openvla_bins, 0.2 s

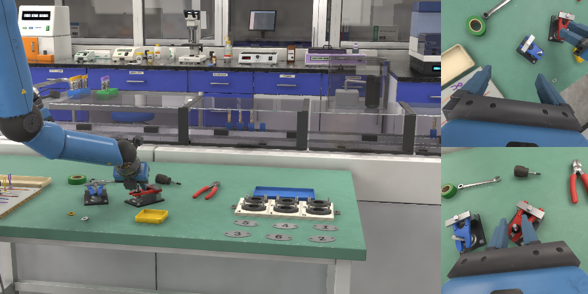R -250 114 1806, 5 43 90, 100 2 -7, 30. L -507 -2 1809, 35 86 37, 62 8 -78, 94. Camera 572, 1 -97 -22

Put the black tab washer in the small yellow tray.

127 132 129 128 128 128 82 128 128 128 128 128 128 255
